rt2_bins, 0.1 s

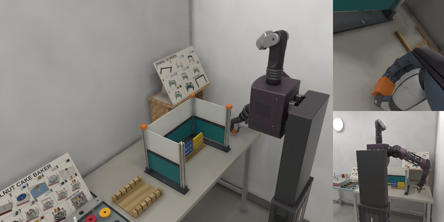R 407 -379 50, 0 -1 -100, 96 27 0, 24, tips 12 19 104, 17 56 105, 3 56 105, -11 50 102, -23 52 92. Base. Camera -344 1094 1157, 59 -64 -50, -76 -65 -7

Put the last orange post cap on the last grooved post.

0 128 130 134 132 126 132 225 128 128 128 128 128 128 128 128 128 128 128 128 128 128 128 128 128 128
